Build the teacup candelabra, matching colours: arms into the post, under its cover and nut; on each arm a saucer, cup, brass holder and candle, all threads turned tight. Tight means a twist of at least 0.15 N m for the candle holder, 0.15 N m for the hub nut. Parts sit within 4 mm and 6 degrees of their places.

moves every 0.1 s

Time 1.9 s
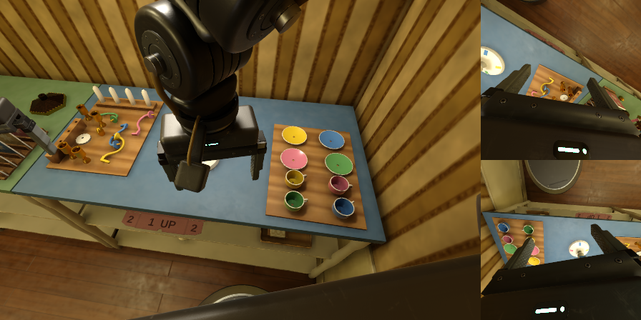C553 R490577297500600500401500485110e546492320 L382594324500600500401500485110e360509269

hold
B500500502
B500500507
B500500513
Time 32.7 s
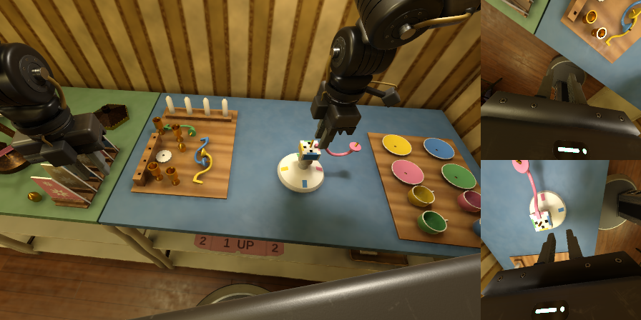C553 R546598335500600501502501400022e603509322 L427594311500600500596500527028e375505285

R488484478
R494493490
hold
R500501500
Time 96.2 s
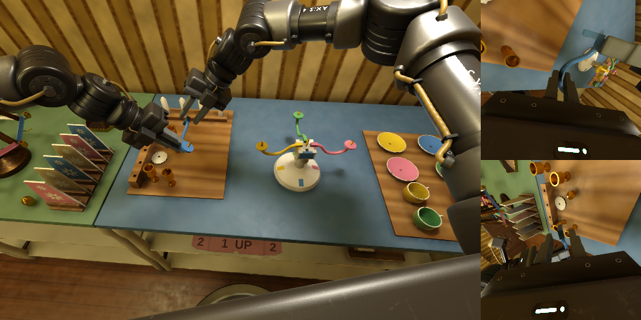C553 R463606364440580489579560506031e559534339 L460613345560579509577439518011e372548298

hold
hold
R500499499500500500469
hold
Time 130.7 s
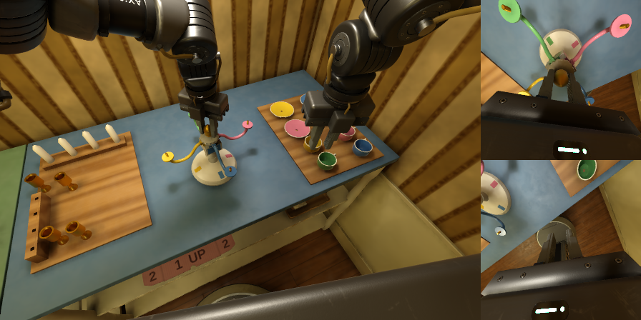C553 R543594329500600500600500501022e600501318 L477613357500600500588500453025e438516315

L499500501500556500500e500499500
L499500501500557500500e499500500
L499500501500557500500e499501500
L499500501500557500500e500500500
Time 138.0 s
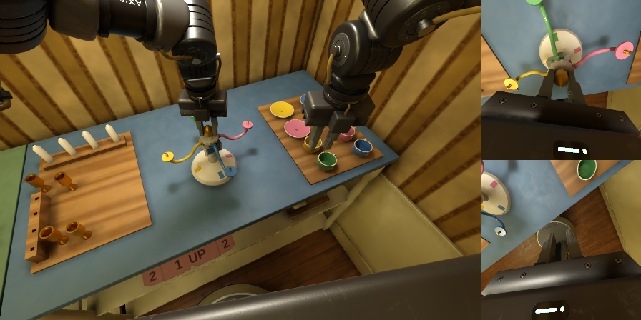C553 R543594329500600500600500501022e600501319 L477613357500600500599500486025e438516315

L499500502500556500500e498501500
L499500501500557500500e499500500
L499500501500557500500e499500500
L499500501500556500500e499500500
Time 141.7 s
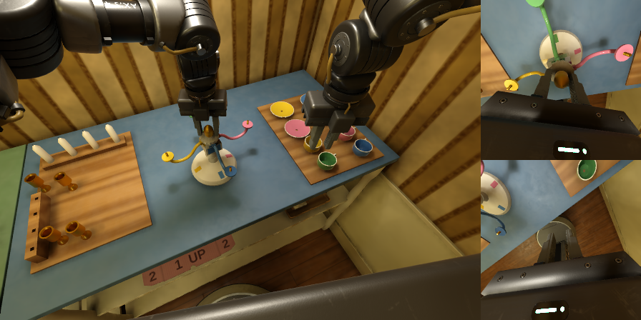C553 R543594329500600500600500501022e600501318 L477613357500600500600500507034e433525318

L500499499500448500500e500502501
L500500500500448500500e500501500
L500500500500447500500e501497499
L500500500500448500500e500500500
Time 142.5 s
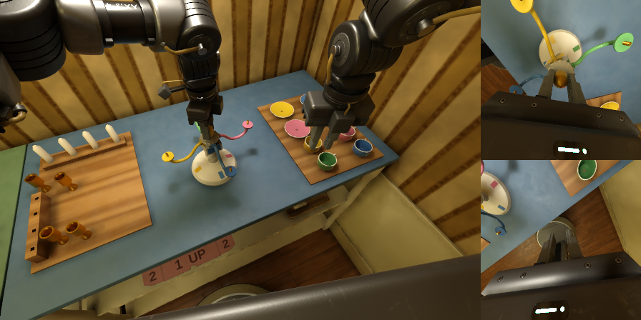C553 R543594329500600500600500501022e600501318 L477613357500600500517500599025e433526318

hold
L500499500500504500500
L500499500500522500500
L500499500500541500500
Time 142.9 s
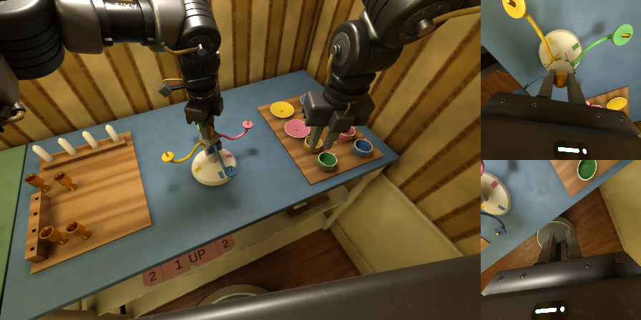C553 R543594329500600500600500501022e600501318 L477613357500600500537500593025e433525318

L500498500500551500500e505486496
L500498500500552500500
L500497500500553500500
L500497500500552500500
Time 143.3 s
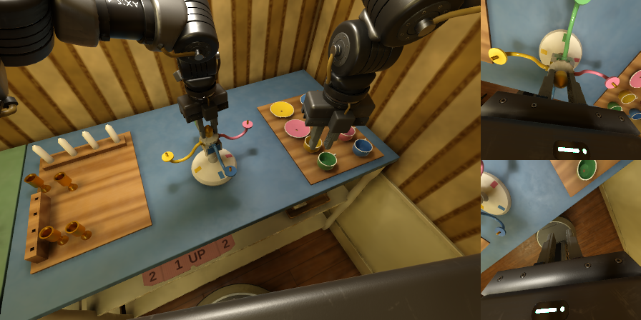C553 R543594329500600500600500501022e600501318 L477613357500600500591500542025e435520316

L500497500500552500500e509483494
L499496499500552500500e506487495
L499496499501553500500e502492497
L499495499501553500500e500496499
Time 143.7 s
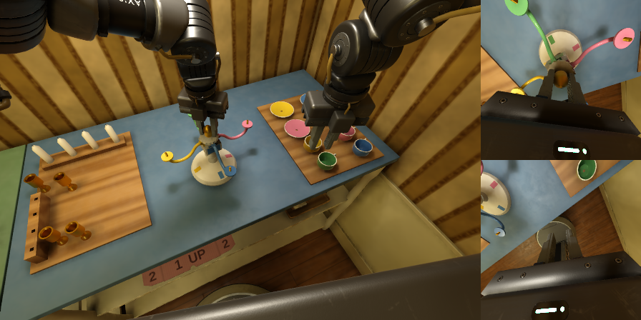C553 R543594329500600500600500501022e599501318 L477613357500600500594500466025e437516314

L499495499501553500500e499497499
L499495499500552500500e500498499
L498495500500552500500e500497499
L498495500500552500500e500497499
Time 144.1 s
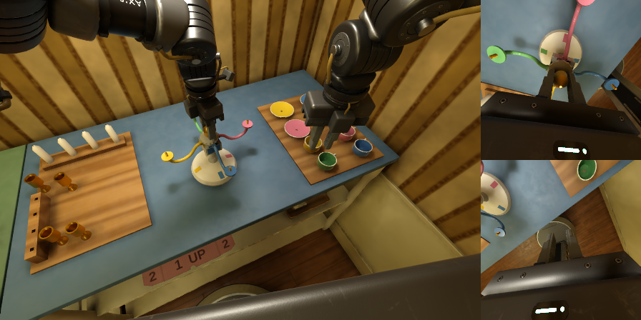C553 R543594329500600500600500501022e599501318 L478614357500600500545500411025e438516314

L498495500501553500500e499497499
L498495500501553500500e499498499
L498495500501552500500e498499500
L498495501501552500500e500497499
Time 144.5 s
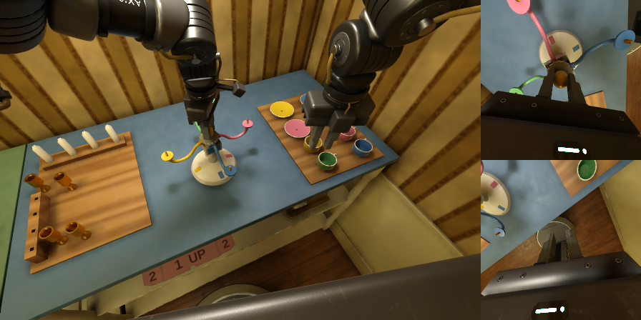C553 R543594329500600500600500501022e600501318 L478613356500600499470500405025e438516314

L498495501501552500500e501496499
L498495501501552500500e503493497
L498495501501553500500e506489495
L499495501501550500500
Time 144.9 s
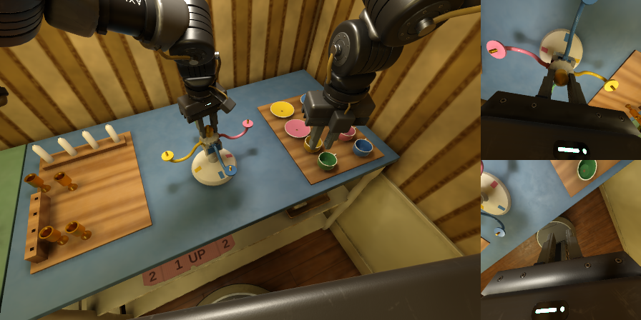C553 R543594329500600500600500501022e600501318 L477613357500600500413500451026e439513313

L500495499501533500500
L500496498
L500496498500503500500
hold
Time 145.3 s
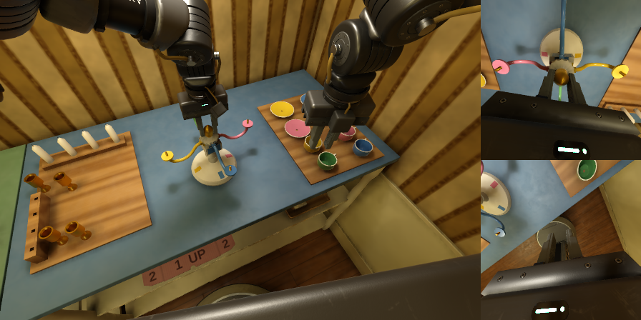C553 R543594329500600500600500501022e600501318 L477613357500600500405500469025e440511312

hold
L500496498500500500510
L500496498500500500509
hold
L500500499
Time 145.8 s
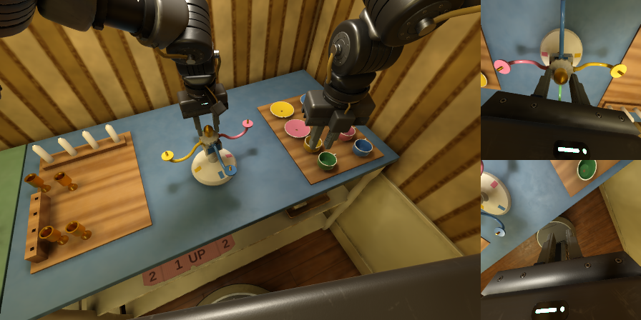C553 R543594329500600500600500501022e600501319 L477612357500600501405500469034e440511313

L500501500499496500500
L500502500499479500500
L500502500500460500500
L499502500500450500500
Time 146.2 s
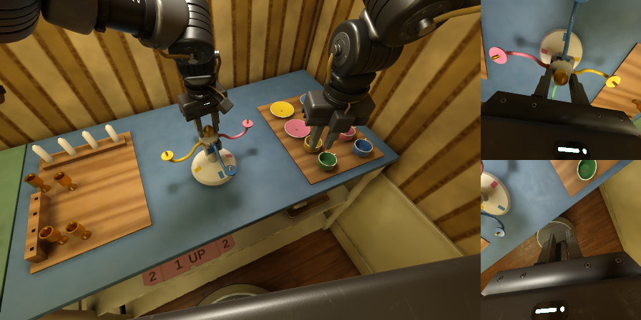C553 R543594329500600500600500501022e600501318 L477612357500600500418500443034e439513314

L499501500500449500500
L500502500500449500500
L500502500500452500466
L500501500500469500500
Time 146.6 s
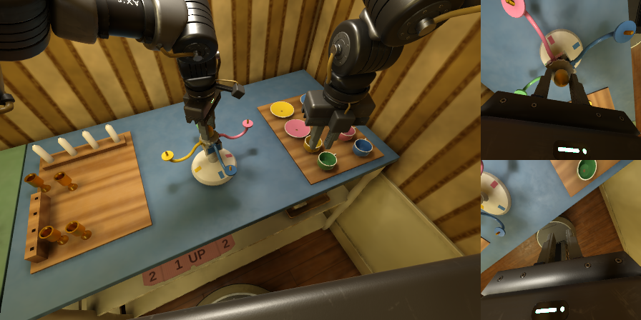C553 R543594329500600500600500501022e600501318 L477613357500600500478500402034e436519316

L500500499500489500500
hold
L500500500500503500500
L500498500500521500500
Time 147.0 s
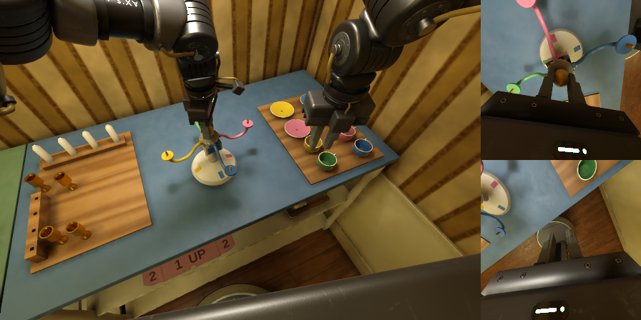C553 R543594329500600500600500501022e600501318 L477613357500600500486500401025e435519316

L500497500500540500500
L500496500500551500500
L500496500501552500500
L501496500501552500500
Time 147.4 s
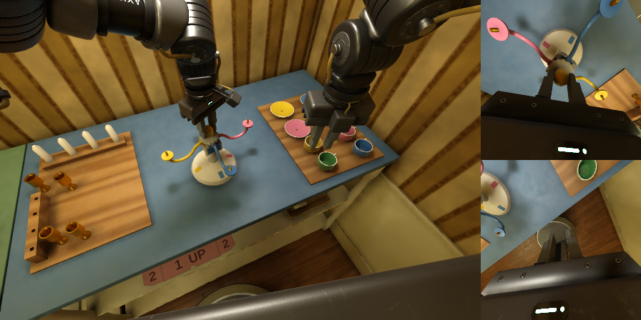C553 R543594329500600500600500501022e600501318 L477613357500600500430500429026e438515314

L500496499500548500500
L500497499500531500500
hold
hold
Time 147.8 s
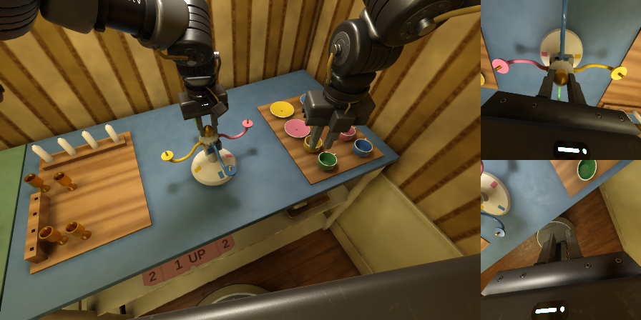C553 R543594329500600500600500501022e600501318 L477612357500600500406500467025e440512313

hold
L499497499500501500513
hold
hold
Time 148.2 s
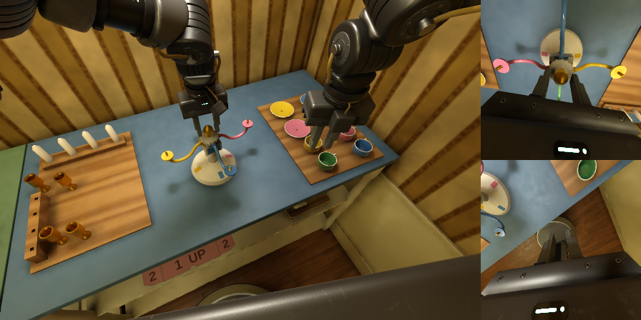C553 R543594329500600500600500501022e600501318 L477612357500600500405500468038e440511313

L500500499
L500492500
L500476500
L497464497500495500500
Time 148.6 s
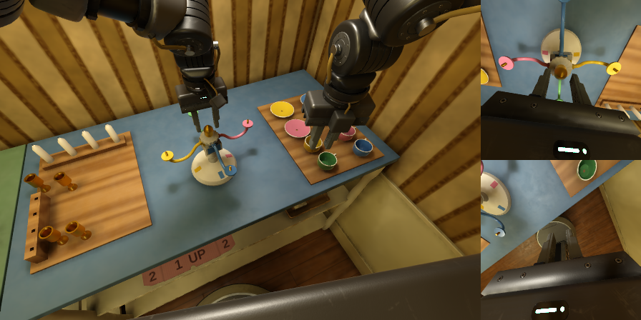C553 R543594329500600500600500501022e600501318 L477605357500600500406500467038e440508311

L491460491500487500500
L481468481500480500500
L469481472500475500500
L462493466499475500500
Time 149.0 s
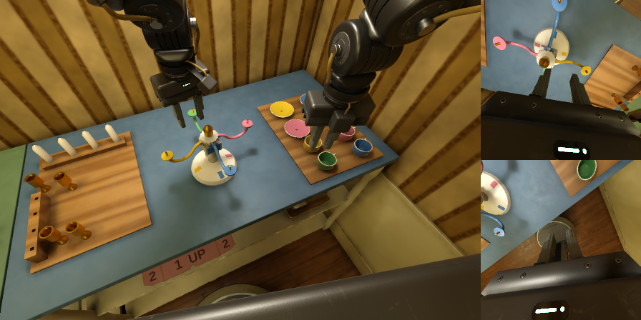C553 R543594329500600500600500501022e599501318 L467594348500600501420500440038e429498306

L460497465499476500500
L460499464499476500500
L461500463500476500500
L461500463500476500500
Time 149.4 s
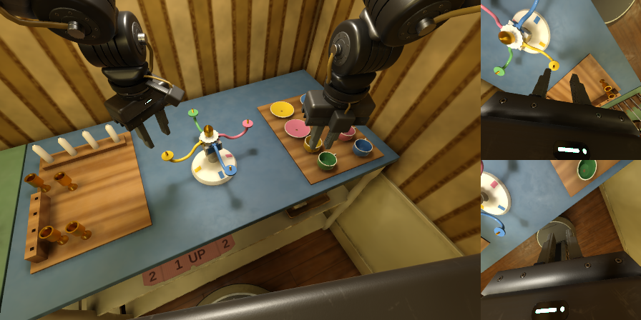C553 R543594329500600500600500501022e600501318 L450594333500600501446501416038e407496300

L461499464499476500500e457495478
L461500464499477500500e460496476
L461500464499477500500e460498473
L464500467499479500500
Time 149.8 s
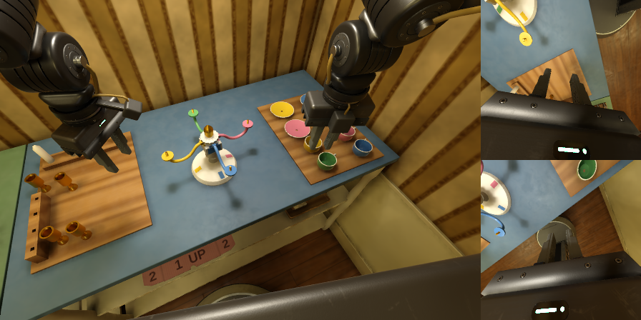C553 R543594329500600500600500501022e600501318 L434594318500600500477500403038e389495289

L470499473499482500500
L480500481500488500500
hold
L499500499499499501500
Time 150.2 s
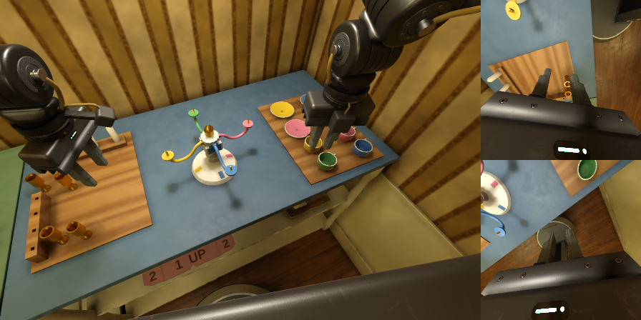C553 R543594329500600500600500501022e600501319 L427594312501600501491501400038e379495282

hold
hold
B500500505
B500500518
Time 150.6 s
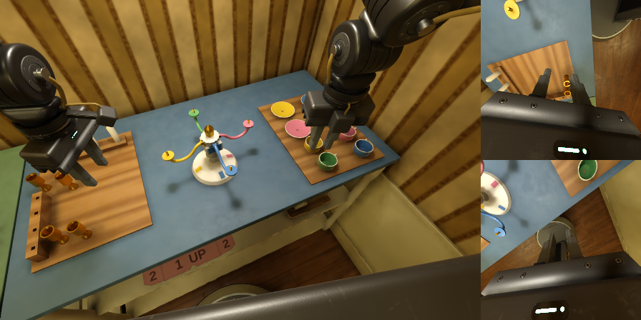C553 R543594329500600500600500501022e600501318 L427594311500600500491500400038e380495283

L499500499 B500500536
R498500500 L498500499 B500500551
R497499500 B500500560
L498500499 B500500560
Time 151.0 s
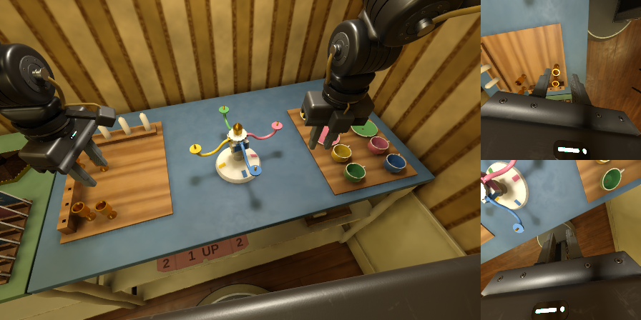C553 R543594329500600500600500501022e602501316 L427594311500600500491500400038e381495285

B500500551
B500500537
B500500518
R503501500 L503500501
